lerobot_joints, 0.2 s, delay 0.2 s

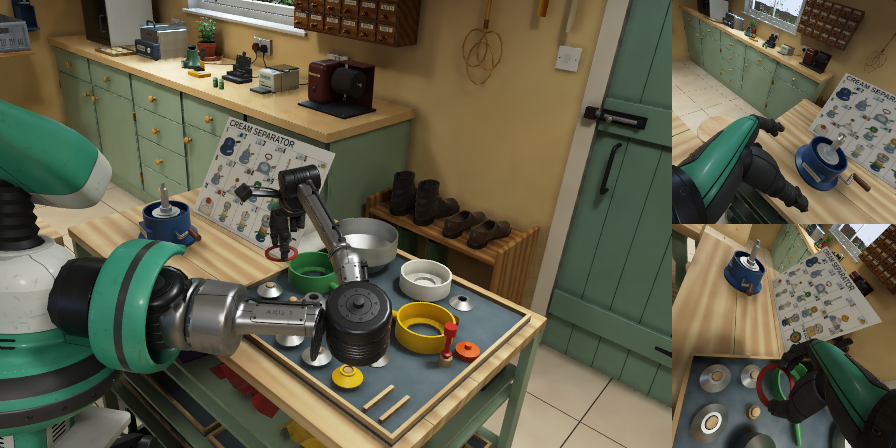R joints 115 92 -85 125 94 -69 11, 447 -305 150, -1 0 -100, 91 40 -1, 52, tips 14 13 125, 24 78 126, 6 81 126, -10 43 57, -22 42 51. L joints 46 75 -25 113 84 -42 67, 577 242 171, 25 -78 -57, -95 -31 1, 96, tips 15 12 123, 23 -106 124, 6 -106 125, -10 -40 66, -21 -39 60. Torso joints 192. Base. Camera -562 -569 738, 88 13 -45, 17 -98 5
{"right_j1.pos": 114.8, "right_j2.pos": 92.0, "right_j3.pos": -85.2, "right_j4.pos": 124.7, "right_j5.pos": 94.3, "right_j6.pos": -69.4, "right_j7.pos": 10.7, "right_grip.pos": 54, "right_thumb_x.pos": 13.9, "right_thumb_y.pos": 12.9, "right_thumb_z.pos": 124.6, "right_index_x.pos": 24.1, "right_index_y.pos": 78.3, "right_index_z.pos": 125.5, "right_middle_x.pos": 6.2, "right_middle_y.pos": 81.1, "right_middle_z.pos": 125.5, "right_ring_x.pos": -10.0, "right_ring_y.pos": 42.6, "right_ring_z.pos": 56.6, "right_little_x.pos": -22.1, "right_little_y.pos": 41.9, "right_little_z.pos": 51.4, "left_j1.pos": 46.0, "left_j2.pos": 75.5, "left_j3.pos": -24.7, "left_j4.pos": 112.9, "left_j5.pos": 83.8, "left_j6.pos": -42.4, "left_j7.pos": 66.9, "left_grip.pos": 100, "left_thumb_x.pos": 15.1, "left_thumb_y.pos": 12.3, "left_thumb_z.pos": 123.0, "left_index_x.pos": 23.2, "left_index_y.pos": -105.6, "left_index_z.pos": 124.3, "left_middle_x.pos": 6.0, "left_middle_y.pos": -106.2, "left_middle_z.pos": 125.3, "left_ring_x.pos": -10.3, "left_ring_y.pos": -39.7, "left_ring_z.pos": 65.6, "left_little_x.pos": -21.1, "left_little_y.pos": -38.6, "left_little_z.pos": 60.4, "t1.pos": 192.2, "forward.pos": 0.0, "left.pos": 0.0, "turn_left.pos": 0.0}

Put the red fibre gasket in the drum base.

{"right_j1.pos": 116.1, "right_j2.pos": 75.9, "right_j3.pos": -86.7, "right_j4.pos": 119.8, "right_j5.pos": 89.1, "right_j6.pos": -69.3, "right_j7.pos": 22.7, "right_grip.pos": 39, "right_thumb_x.pos": 17.6, "right_thumb_y.pos": 50.8, "right_thumb_z.pos": 113.7, "right_index_x.pos": 21.9, "right_index_y.pos": 60.3, "right_index_z.pos": 121.5, "right_middle_x.pos": 5.9, "right_middle_y.pos": 61.0, "right_middle_z.pos": 119.5, "right_ring_x.pos": -10.3, "right_ring_y.pos": 42.8, "right_ring_z.pos": 57.3, "right_little_x.pos": -21.9, "right_little_y.pos": 41.9, "right_little_z.pos": 51.4, "left_j1.pos": 45.8, "left_j2.pos": 75.5, "left_j3.pos": -24.8, "left_j4.pos": 112.8, "left_j5.pos": 83.8, "left_j6.pos": -42.1, "left_j7.pos": 66.8, "left_grip.pos": 100, "left_thumb_x.pos": 15.1, "left_thumb_y.pos": 12.0, "left_thumb_z.pos": 123.1, "left_index_x.pos": 22.6, "left_index_y.pos": -105.7, "left_index_z.pos": 124.2, "left_middle_x.pos": 5.5, "left_middle_y.pos": -106.2, "left_middle_z.pos": 125.3, "left_ring_x.pos": -10.4, "left_ring_y.pos": -39.7, "left_ring_z.pos": 65.6, "left_little_x.pos": -20.6, "left_little_y.pos": -38.4, "left_little_z.pos": 60.9, "t1.pos": 193.5, "forward.pos": -0.1, "left.pos": 0.0, "turn_left.pos": 0.0}
